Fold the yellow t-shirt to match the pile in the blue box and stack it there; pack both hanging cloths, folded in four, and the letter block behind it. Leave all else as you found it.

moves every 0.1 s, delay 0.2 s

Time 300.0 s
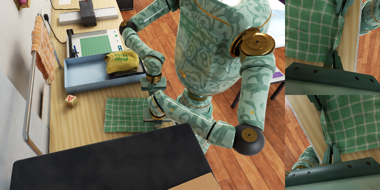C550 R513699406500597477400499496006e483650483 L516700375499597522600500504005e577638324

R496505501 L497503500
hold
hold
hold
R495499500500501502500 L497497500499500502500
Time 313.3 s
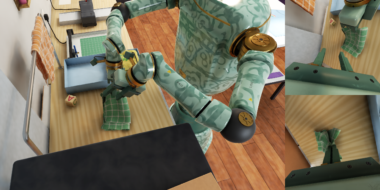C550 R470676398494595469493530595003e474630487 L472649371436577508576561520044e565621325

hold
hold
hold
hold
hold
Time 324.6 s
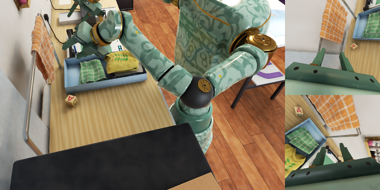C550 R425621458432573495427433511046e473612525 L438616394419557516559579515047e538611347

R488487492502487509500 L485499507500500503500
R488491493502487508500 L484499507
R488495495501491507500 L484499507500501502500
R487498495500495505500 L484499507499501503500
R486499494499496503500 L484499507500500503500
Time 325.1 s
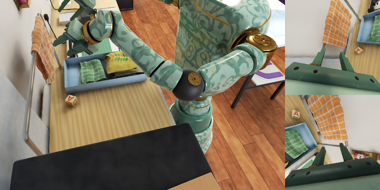C550 R419615454425564483436424493046e473615525 L430616397417554516556582515047e534612353

R485499493499496503500 L484499506500500503500
R484499494499496504500 L484499506500501503500
R483499494499496504500 L484499507500501503500
R481498493499496504500 L483499507500500503500
R480499493499497503500 L483499506
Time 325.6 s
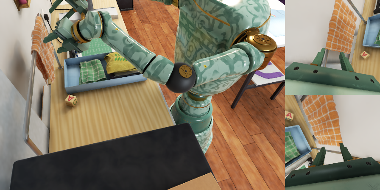C550 R409614451423559476442419489046e473619523 L419616401415549517552585514047e529612362

R479499493499497503500 L482499506500500502500
R480499494500496504500 L484499506499501503500
R489499497 L491499504
L498499501500500501500
R501498500
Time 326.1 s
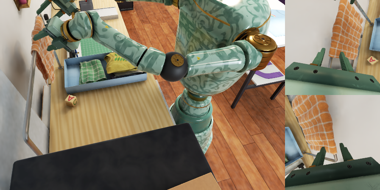C550 R399614447422555471447416486046e472620519 L411616404413547518549586512047e525611371

R501499500
R500500501 L500500500
R497501504 L498500500
R495501507 L496500499500500501500
R494501507 L496501499
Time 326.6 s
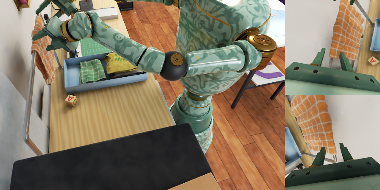C550 R398614448421554471447416486046e472620519 L410616404413546518548587513047e525610372

R494501505 L495502499500500501500
R494502502 L495502499
R494503499 L495502498
R495503498 L494502498
R495503498 L493503499
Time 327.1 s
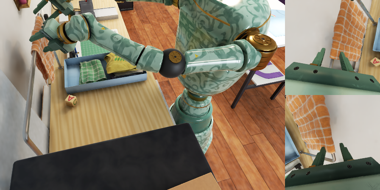C550 R395616450421554471447416486046e472621520 L407617403412545518547587513047e524610376

R493504499 L492503498
R493505499 L492503498
R493505498 L491502498
R494505498 L492503498
R496503499 L496503499
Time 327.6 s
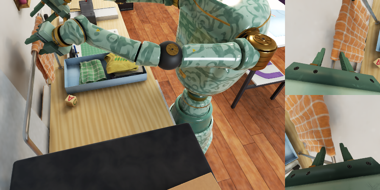C550 R391618449421554471447416486046e472621517 L403619402413545518547587513047e522608386

hold
hold
hold
R501499501
hold
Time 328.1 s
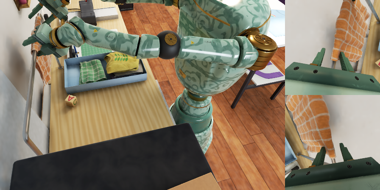C550 R389619448421554471447416486046e472622516 L402620401412545518547587513047e522605391

hold
hold
hold
hold
hold
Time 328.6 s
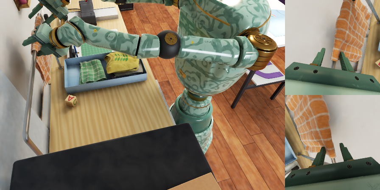C550 R389619448421554471447416486046e472622517 L402620401412545518547587513047e522605392

hold
hold
hold
hold
R501500500500500500497 L501500500500500501497
R502501500 L502501501
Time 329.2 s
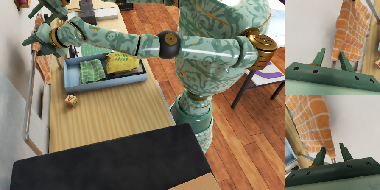C550 R389619448421554471447416486046e472622517 L402620401412545518547587512047e522605392

R502501500500500500497 L502502500500500500497
R502501501 L502502500
R502501501499500500497 L502501502500500500497
R502501500 L502501501
R502501500500500500497 L502501500500500500497
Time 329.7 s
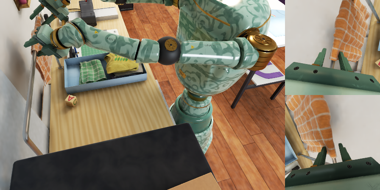C550 R390620449421554471447416486037e472622517 L402621402412545518547587512038e522609386

R502502500 L502502500
R502501500500500500497 L502501501500500500497
R501500501
R501500501500500500497 L501500500500500500497
hold
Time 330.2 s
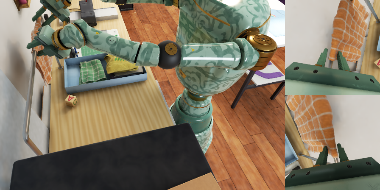C550 R391621449421554470447416486031e472623518 L403622402412545517547587513032e522610384

R501499500500500500497 L501500500500500500497
L501499500
R501499500500500500497 L501499500500500500497
hold
R501500500500500500497 L500499500500500500497
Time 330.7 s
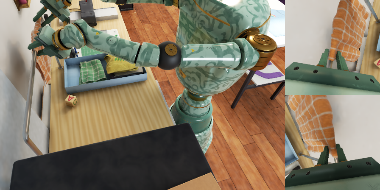C550 R391621449421554470447416486022e472623518 L403622402412545517547587513023e522610384

hold
R501501500500500500497 L501499500500500500497
hold
R502502500500500500497 L501499500500500500497
hold
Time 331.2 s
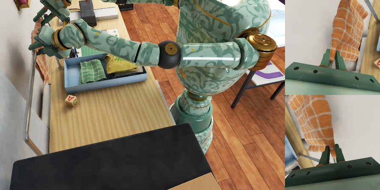C550 R390621449421554470448416487018e472623518 L403622402412545517547587513018e522610384

R502502500501500499500
hold
hold
hold
hold
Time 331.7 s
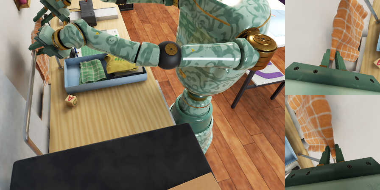C550 R390620449421553471448416486017e472623518 L403622402412545517547587513018e522610384

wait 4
R503502500 L502499500
R504501501 L503498501
R505500501 L504498501
R505500501 L504498501
R505500501500500499497 L504498501500500500497
R505500501 L505498501
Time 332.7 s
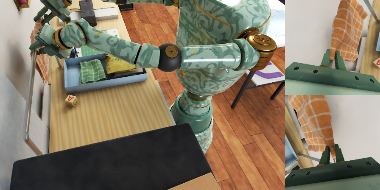C550 R391620449421553471448416486017e472623518 L403622402412545517547587513017e522611382

R506500502 L505498502
R506499502 L505498502
R506500502 L505498502
R505500501 L505498502
R505500501 L505498502
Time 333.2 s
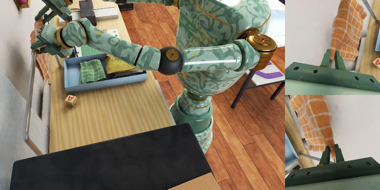C550 R393619449421553470448416487016e472623519 L405621402412545517547587513016e523612379

R504500501500500499497 L504498501
R502500501 L503499500500500500497
R502498501500500500497 L503499501
R503498501 L503498501500500500497
R503498501500500500497 L503498501
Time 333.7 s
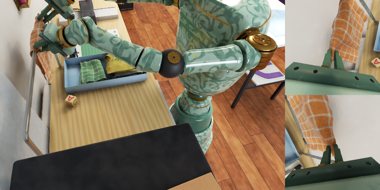C550 R394619450421554470448416487010e472623520 L407620403412544517547588513012e524612376

R503498501 L504498501500500500497
R503497500 L504498501
R503497500 L503499500
R503498501 L502499500
L502499501
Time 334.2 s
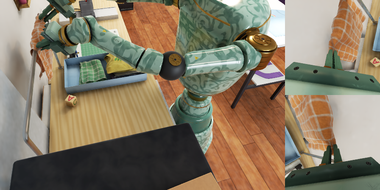C550 R396618450421554470448416487009e472622521 L408619403412544517547588513003e524612374

hold
R501499500
hold
hold
hold
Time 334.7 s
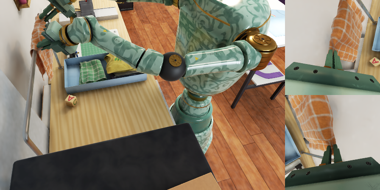C550 R396617450421554470448416487009e472622521 L409619403412545517547587513003e524613373

L501499500
hold
hold
hold
hold
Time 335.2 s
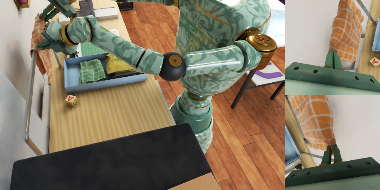C550 R396617450421554470448416486009e472622521 L409619403412545517547587513003e524613373

hold
Le500496499
L501499500
hold
R501499500
L501499500
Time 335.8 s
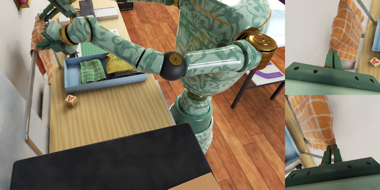C550 R396617450421554470448416486009e472622521 L409619403412544517547588513003e524612373

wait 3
R503497501 L503497501
R506495502 L506496502
R507494502 L507495501
R506495501 L507495501
R506495501 L506495502
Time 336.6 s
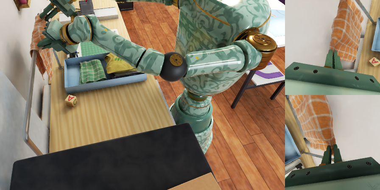C550 R398616451421554471448416487009e473621522 L410618404412544517547587513003e525612371

R506495501 L506495501
R506495501 L506495501
R505495502 L506495502
R503496501 L504497501
hold
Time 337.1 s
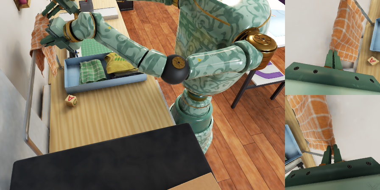C550 R400614451421554470448416487009e473621523 L413615404412544517547588513003e526611368

R501500500
hold
hold
hold
hold
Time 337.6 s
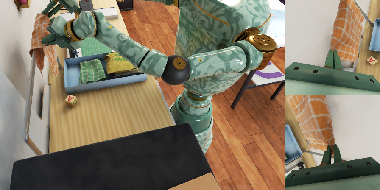C550 R401613452421554470448416487009e473620523 L414615404412544517547588513003e526611368

hold
hold
hold
hold
hold
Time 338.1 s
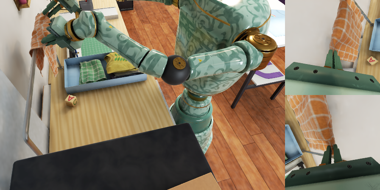C550 R401613452421554470448416487009e473620523 L414615404412544517547587513003e526611368

hold
hold
hold
hold
hold
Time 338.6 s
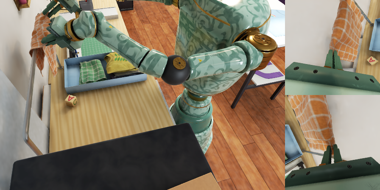C550 R401613452421554470448416487009e473620523 L414615404412544517547588513003e526611368

hold
R506492501500500499500 L506492502500500499500
R511486503500500498500 L510485503500500497500
R513483503501500497500 L512482502500500497500
R513484503501499497500 L513483503501500497500
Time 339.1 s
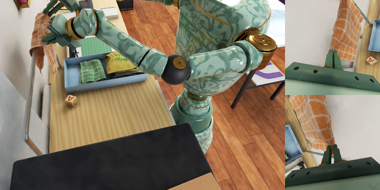C550 R403610452422555470447417487009e473619524 L416612405413546517548587513003e526609367

R512484502500499498500 L513484503501500496500
R512485503500500498500 L512485503500500496500
R513485503500500498500 L512484503500499497500
R513486502500500497500 L513485503501499497500
R513486502501499497500 L514486503501500497500
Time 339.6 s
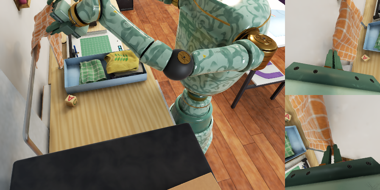C550 R410602454425558470443419485009e473613524 L422603406416551517554583514003e528603366

R513488502501499498500 L514488503500500497500
R514488502500499498500 L514487502500499497500
R515487502500499497500 L515487502500499496500
R515486501500499496500 L515487502500499496500
R516486500501498496500 L516486501501498496500
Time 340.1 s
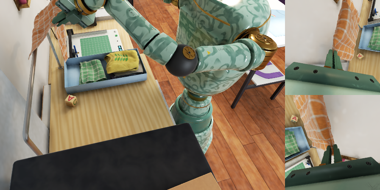C550 R417595455428562469439422484009e473608524 L429596408419556517558580516003e529598365

R517487500501498497500 L517487500501498496500
R516488499500499497500 L517488499500498496500
R516489499500499496500 L517489499500498496500
R515491498500498496500 L517491498500499496500
R513494497500498497500 L517494498500499496500
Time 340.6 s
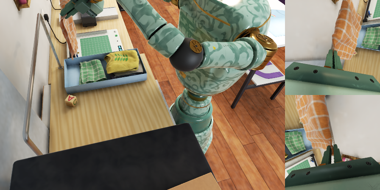C550 R425589454433567468435426482009e474601524 L438590408423562514563575519003e532592363

R512496496501498497500 L516496497501498496500
R512499494501497497500 L516500495501497496500
R512502491500495496500 L517503492500495496500
R512506487500495496500 L517506489500494496500
R512509484501495496500 L518509487500494495500
